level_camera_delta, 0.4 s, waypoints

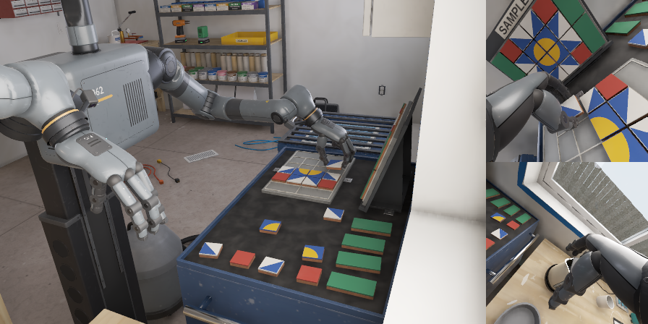R -203 326 545, 0 100 0, 90 0 -45, 96, tips 17 -13 122, 29 106 123, 6 107 125, -18 107 121. L 240 548 1142, 12 99 2, -89 10 45, 40, tips 17 -18 124, 26 -74 125, 6 -74 125, -14 -43 57. Base. Camera 597, -3 42 91, 100 7 0

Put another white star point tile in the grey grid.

R499500500500500500500t500500500 L503502502500500500485t501492499i500505499m500504499r500500500 B500500500
